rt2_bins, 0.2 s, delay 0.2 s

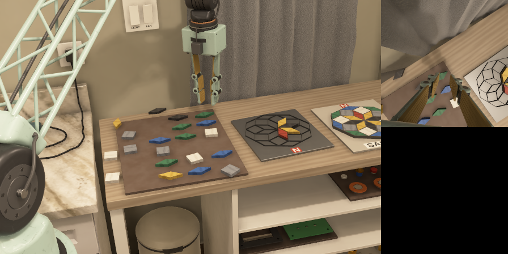R 823 513 83, 1 -1 -100, 46 -89 1, 37. Camera -43 -733 792, 47 74 -48, 83 -56 -6

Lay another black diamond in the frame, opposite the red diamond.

0 106 160 126 128 128 113 202
